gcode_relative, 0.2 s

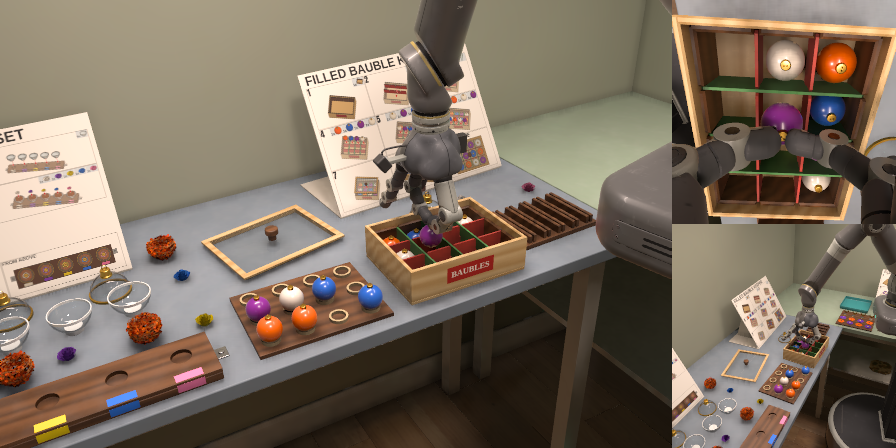R 484 106 889, 0 0 -100, 97 -25 0, 2, tips 0 -15 158, 30 110 169, 0 11 160, -30 105 171. Base. Camera -213 811 1455, 70 -51 -49, -62 -78 -7

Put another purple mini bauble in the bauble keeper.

G91 G1 X-0.6 Y0.5 Z-13.5 A-0.4 B-1.3 C-0.6 S0.0
